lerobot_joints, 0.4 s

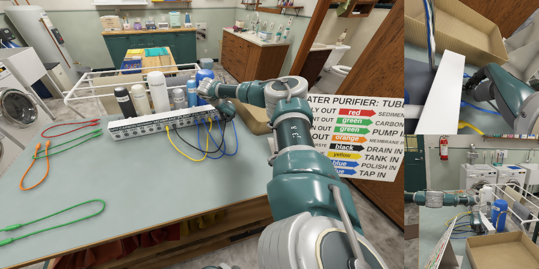R joints 100 54 -119 66 -108 95 -40, 559 -521 899, 13 -9 -99, -58 -81 0, 1, tips 15 38 125, 23 54 126, 6 55 126, -10 43 57, -22 41 52. Torso joints 649. Base. Head -36 43. Camera 120 -54 1375, 59 -43 -68, -59 -81 0
{"j1.pos": 99.9, "j2.pos": 54.2, "j3.pos": -118.7, "j4.pos": 65.7, "j5.pos": -107.5, "j6.pos": 95.3, "j7.pos": -39.9, "grip.pos": 1, "thumb_x.pos": 14.6, "thumb_y.pos": 37.6, "thumb_z.pos": 125.0, "index_x.pos": 23.1, "index_y.pos": 53.6, "index_z.pos": 126.4, "middle_x.pos": 5.8, "middle_y.pos": 54.6, "middle_z.pos": 126.1, "ring_x.pos": -10.3, "ring_y.pos": 42.6, "ring_z.pos": 57.5, "little_x.pos": -21.6, "little_y.pos": 40.6, "little_z.pos": 52.3, "t1.pos": 648.6, "forward.pos": 0.0, "left.pos": 0.0, "turn_left.pos": 0.0, "pan.pos": -35.9, "tilt.pos": 42.9}

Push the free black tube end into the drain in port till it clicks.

{"j1.pos": 101.2, "j2.pos": 55.4, "j3.pos": -118.6, "j4.pos": 68.0, "j5.pos": -108.0, "j6.pos": 95.8, "j7.pos": -40.8, "grip.pos": 36, "thumb_x.pos": 15.2, "thumb_y.pos": 22.7, "thumb_z.pos": 124.0, "index_x.pos": 23.7, "index_y.pos": 70.6, "index_z.pos": 125.2, "middle_x.pos": 6.3, "middle_y.pos": 70.7, "middle_z.pos": 125.0, "ring_x.pos": -10.4, "ring_y.pos": 40.9, "ring_z.pos": 65.5, "little_x.pos": -21.1, "little_y.pos": 39.4, "little_z.pos": 58.9, "t1.pos": 648.7, "forward.pos": 0.1, "left.pos": 0.0, "turn_left.pos": 0.0, "pan.pos": -35.9, "tilt.pos": 42.9}
